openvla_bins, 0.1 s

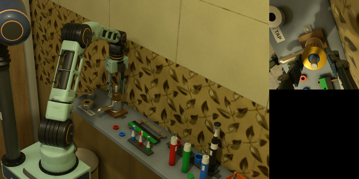R -88 9 2094, -4 86 51, 81 -27 51, 51. Base. Camera 1181, 3 -86 -50

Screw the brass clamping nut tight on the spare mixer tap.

127 129 128 127 127 128 121 128 128 128
